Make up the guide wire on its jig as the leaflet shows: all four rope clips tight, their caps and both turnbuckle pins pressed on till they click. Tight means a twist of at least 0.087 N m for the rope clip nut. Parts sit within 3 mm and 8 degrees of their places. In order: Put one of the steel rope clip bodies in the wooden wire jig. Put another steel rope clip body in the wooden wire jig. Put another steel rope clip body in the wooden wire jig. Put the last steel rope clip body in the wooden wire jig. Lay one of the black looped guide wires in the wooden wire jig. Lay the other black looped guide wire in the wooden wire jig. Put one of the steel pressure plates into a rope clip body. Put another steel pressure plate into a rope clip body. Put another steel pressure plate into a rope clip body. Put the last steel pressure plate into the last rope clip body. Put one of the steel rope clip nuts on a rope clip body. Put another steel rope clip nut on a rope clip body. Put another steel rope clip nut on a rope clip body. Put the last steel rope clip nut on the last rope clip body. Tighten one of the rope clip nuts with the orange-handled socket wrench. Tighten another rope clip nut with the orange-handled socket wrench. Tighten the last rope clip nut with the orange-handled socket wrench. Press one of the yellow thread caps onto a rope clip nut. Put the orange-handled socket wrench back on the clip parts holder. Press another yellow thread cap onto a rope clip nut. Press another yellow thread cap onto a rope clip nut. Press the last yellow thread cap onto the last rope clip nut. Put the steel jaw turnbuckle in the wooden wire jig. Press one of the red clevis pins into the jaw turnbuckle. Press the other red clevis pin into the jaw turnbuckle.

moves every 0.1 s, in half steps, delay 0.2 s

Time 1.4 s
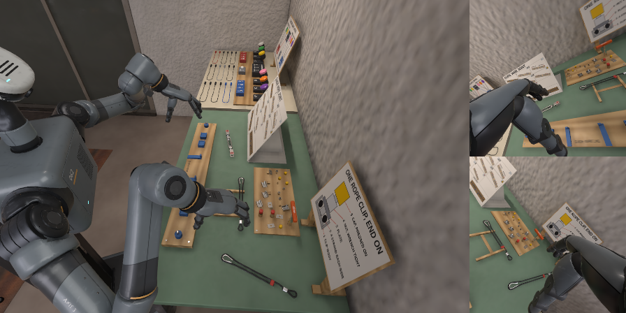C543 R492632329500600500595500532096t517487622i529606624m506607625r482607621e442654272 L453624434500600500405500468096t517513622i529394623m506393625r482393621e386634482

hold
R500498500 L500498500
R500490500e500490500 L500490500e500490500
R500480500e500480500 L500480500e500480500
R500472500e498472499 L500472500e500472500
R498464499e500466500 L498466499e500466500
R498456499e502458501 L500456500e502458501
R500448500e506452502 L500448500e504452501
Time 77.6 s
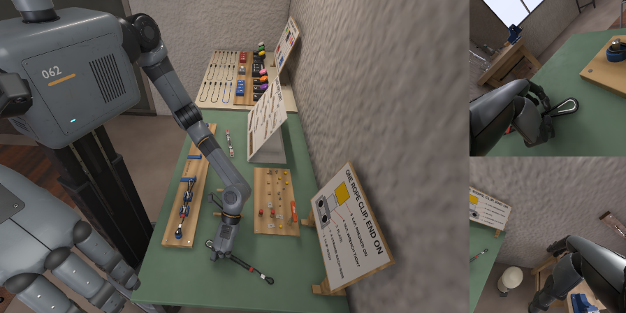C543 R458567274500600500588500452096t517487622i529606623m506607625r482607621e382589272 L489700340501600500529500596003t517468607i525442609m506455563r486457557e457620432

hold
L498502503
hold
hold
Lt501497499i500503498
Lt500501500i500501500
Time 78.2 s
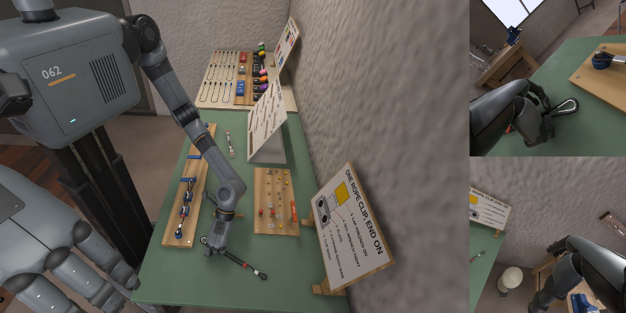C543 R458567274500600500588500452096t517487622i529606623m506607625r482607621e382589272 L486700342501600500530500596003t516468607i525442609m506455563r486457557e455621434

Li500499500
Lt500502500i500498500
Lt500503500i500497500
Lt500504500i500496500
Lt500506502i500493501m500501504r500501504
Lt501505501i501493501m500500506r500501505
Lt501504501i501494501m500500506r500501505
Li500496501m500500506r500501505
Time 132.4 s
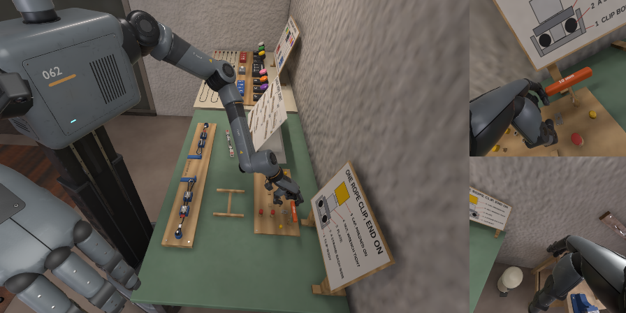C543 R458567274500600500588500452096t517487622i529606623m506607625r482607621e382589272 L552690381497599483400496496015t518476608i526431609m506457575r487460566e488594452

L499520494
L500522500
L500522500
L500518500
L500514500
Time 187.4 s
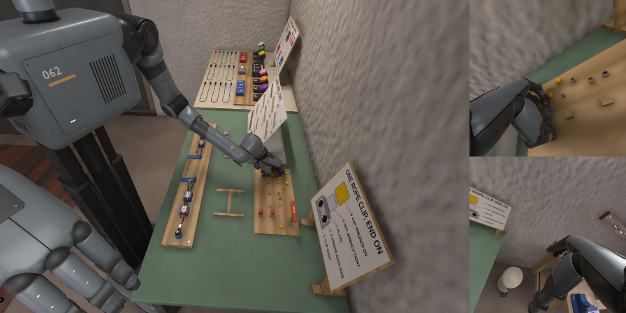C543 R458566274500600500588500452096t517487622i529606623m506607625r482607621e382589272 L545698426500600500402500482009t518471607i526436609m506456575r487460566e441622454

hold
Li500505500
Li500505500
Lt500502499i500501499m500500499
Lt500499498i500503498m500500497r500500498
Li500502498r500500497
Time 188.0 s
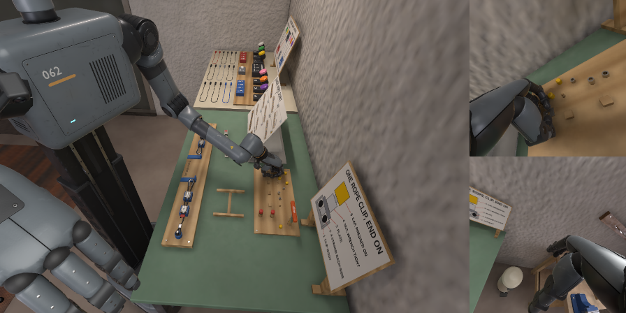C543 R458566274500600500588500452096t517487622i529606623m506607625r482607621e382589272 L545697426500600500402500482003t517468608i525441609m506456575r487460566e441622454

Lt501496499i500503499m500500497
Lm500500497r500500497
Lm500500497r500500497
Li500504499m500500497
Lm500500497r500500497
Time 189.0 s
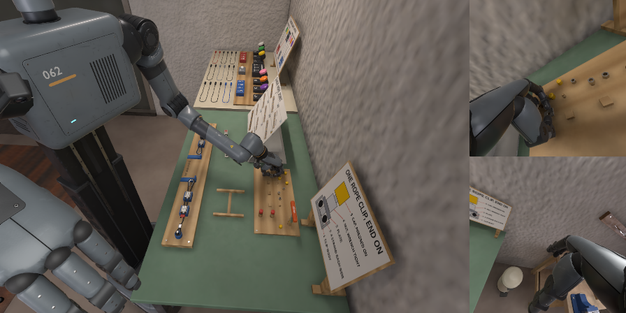C543 R459567274500600500588500452096t517487622i529606623m506607625r482607621e382589272 L545696426500600500402500482003t518468607i525441609m506456566r487459559e441622454

L419482513e428492536
L407484517500502500500
L399488521
L397490524
L395490530500502500500
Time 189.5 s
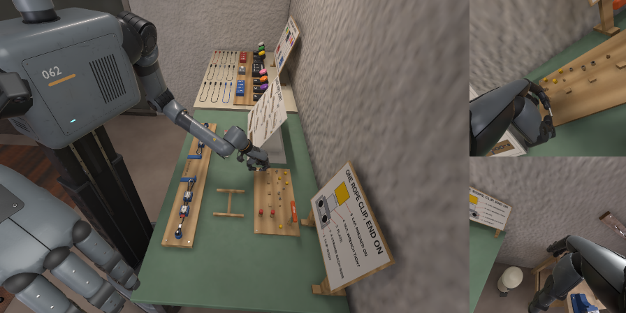C543 R458566274500600500588500452096t517487622i529606623m506607625r482607621e382589272 L523690430500600500402500482003t518468608i525441609m506456565r487458558e420619463

L396490536e405458533
L398490544
L402490552499502502500
L408490561
L417490569
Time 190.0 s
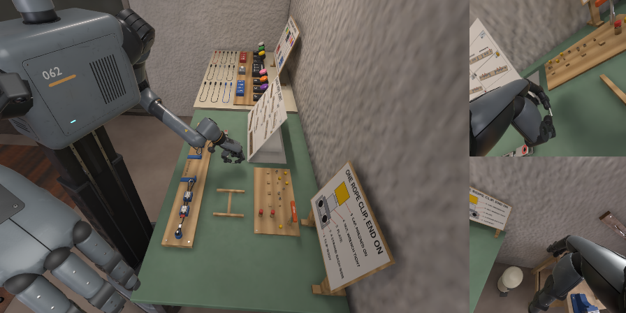C543 R458566274500600500588500452096t517487622i529606623m506607625r482607621e382589272 L499687440501600500401501483003t518468608i525441609m506456565r487458558e399611469

L424490577500502500500e439428526
L428490584e449426528
L437490590
L446490591500502500500t500496499i500505498
L460492574e470464494
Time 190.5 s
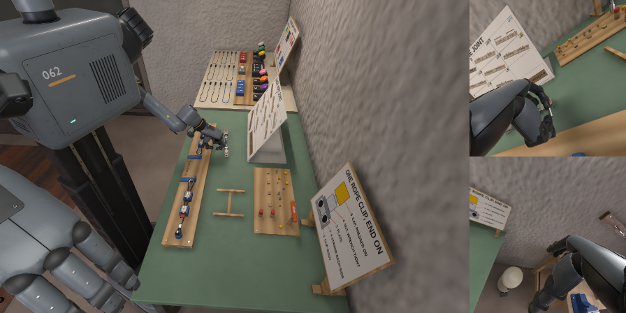C543 R458567274500600500588500452096t517487622i529606623m506607625r482607621e382589272 L477684460500600500401500485003t518468608i525441609m506456565r487458558e381592476

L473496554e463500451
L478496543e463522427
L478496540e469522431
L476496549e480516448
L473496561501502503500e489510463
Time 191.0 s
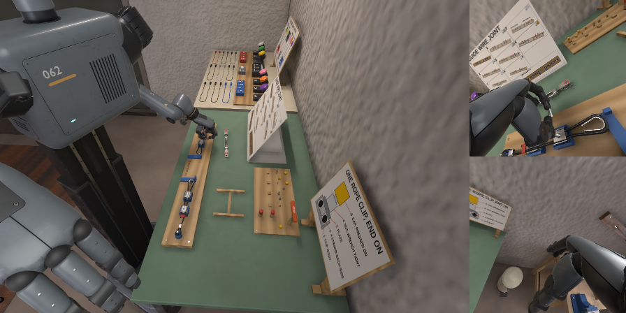C543 R458567273500600500588500452096t517487622i529606623m506607625r482607621e382589272 L468682478501600500401501486003t517469608i525442609m506456565r487458558e369587467

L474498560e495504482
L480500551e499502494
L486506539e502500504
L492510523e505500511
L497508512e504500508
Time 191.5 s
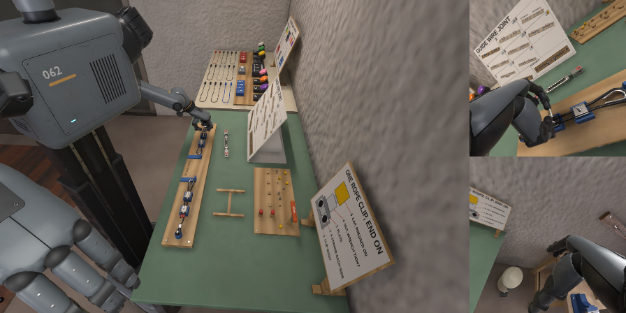C543 R458566274500600500588500452096t517487622i529606623m506607625r482607621e382589272 L462682492500600500401500486003t517469608i525442609m506456565r487458558e368588462

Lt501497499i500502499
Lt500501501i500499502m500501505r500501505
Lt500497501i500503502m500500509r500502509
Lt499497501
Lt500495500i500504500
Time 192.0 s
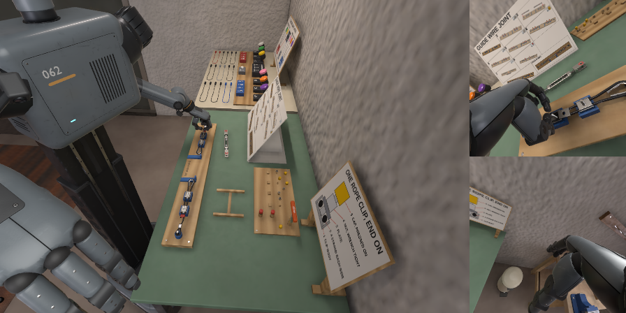C543 R458566274500600500588500452096t517487622i529606623m506607625r482607621e382589272 L462684494500600500401500487000t518464607i525446609m506457570r487459562e369588464

L500492500t500506500i501491500m500500502
L500476500t500512501i502485499e492500483
L499468502t500513500i501486500e489504471
L498468499i501492500e490504472
L498478499e493502481
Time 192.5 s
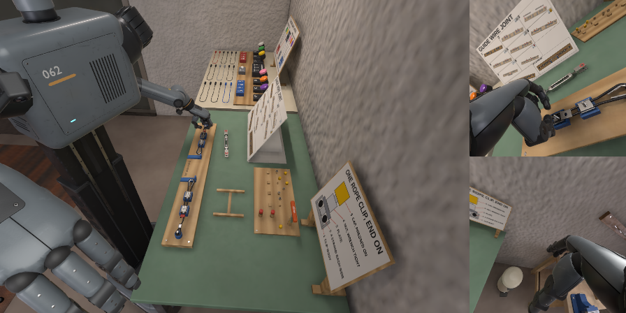C543 R458566274500600500588500452096t517487622i529606623m506607625r482607621e382589272 L462679494500600500401500486009t517471608i526436609m506456575r487460567e367588460

L500490500t500501500
hold
hold
hold
L501486496t500498499i500502499e497504486
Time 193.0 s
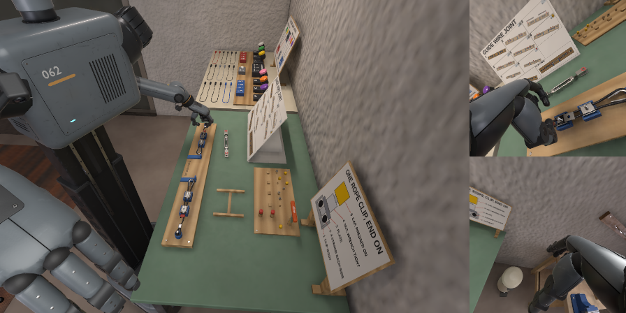C543 R458566274500600500588500452096t517487622i529606623m506607625r482607621e382589272 L462676494500600500401500486014t517475608i526433609m506456575r487460567e366588458

L502474489500502500500t500496499i499504499m500500497r500500498e494506474
L502486487500512500500t500499500i500501500m500500499r500499500e498502489
L501508484500524500500m500500501e503498514
L502522487500532500500m500500502r500500501e508494532
L501526488500534500500m500500501e510492538
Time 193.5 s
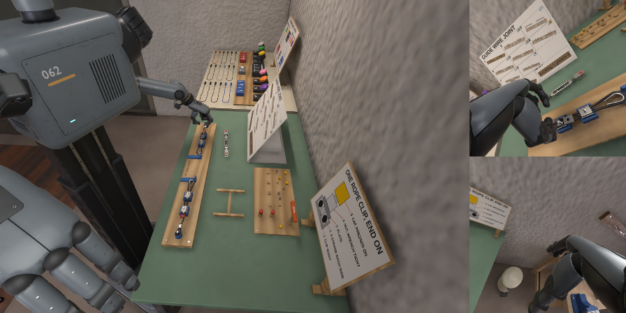C543 R458567273500600500588500452096t517487622i529606623m506607625r482607621e382589272 L462674492500600500400500493010t517472607i526435609m506456573r487460566e366589455

L501526491498526499500e511492537
L500522493498516499500
L499512494500508500500
L499502497
hold
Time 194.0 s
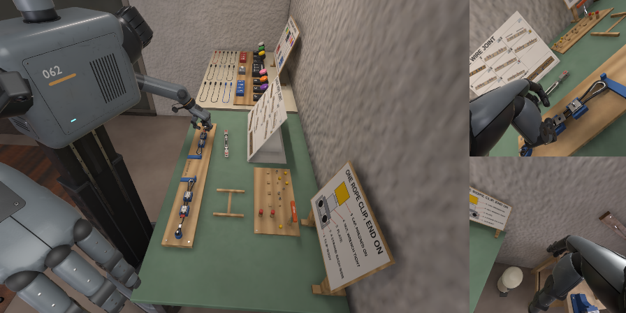C543 R458566274500600500588500452096t517487622i529606623m506607625r482607621e382589272 L462680489500600500401500516012t517473608i526434609m506456575r487460567e368587464

hold
hold
L499510497500502500500
L497518493500506500500
L497520491500506500500
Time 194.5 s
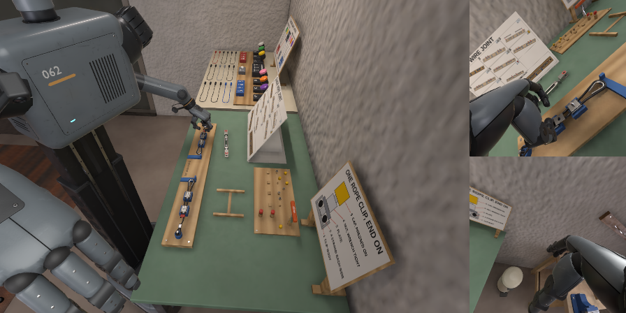C543 R458566274500600500588500452096t517487622i529606623m506607625r482607621e382589272 L462681489500600500401500517012t517473608i526434609m506456575r487460567e369587464

L497520491500506500500
L499526494
L501528498
L500526500
L500520500
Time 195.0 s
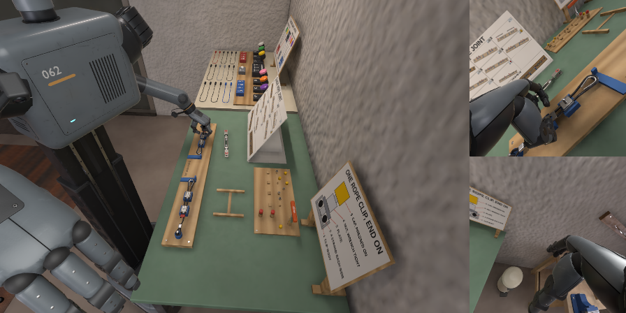C543 R458566274500600500588500452096t517487622i529606623m506607625r482607621e382589272 L461687487500600500402500521012t517473608i526434609m506456575r487460567e371589466

L500510500
hold
hold
Lt500495500i500505500
hold
Li500505500
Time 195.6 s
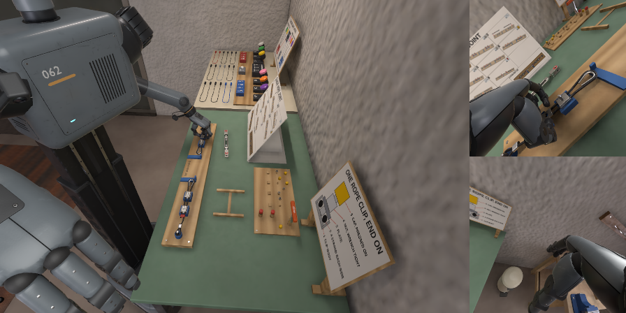C543 R458566274500600500588500452096t517487622i529606623m506607625r482607621e382589272 L461690487500600500402500521010t517472608i526435609m506456575r487460567e372590466

Li500505500
Lt500502500i500501500
Lt501500498i500502498m500500498r500500499
Lt501498498i500502498m500500497r500500497
Lt500496499i499504499m500500497
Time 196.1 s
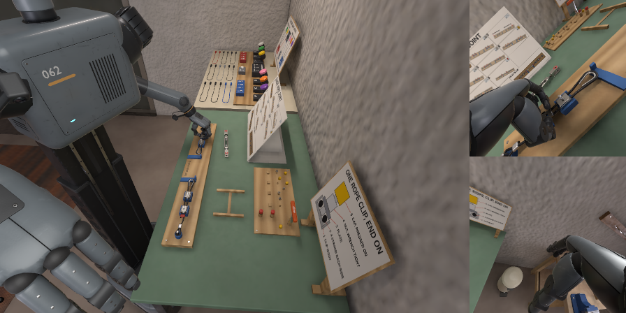C543 R458566274500600500588500452096t517487622i529606623m506607625r482607621e382589272 L461690487500600500402500521005t517470608i525441609m506456575r487460566e372590466

Lm500500497r500500497
Lm500500497r500500497
Lm500500497r500500497
Lm500500497r500500497
Lm500500497r500500497
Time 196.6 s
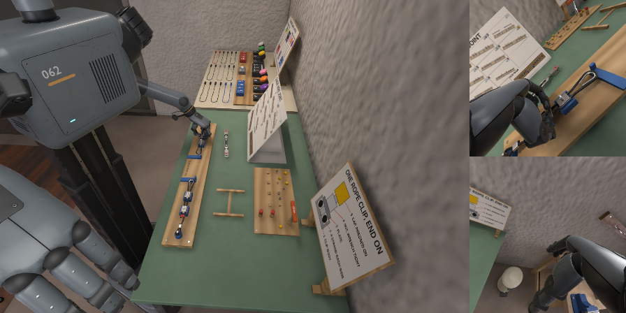C543 R458566273500600500588500452096t517487622i529606623m506607625r482607621e382589272 L461690487500600500402500520004t517470608i525442609m506456570r487460562e372590466

hold
Lm500500497r500499499
L500496500500498500500
L500488500500492500500
L502476504500486500500t501495498i500504498r500499499
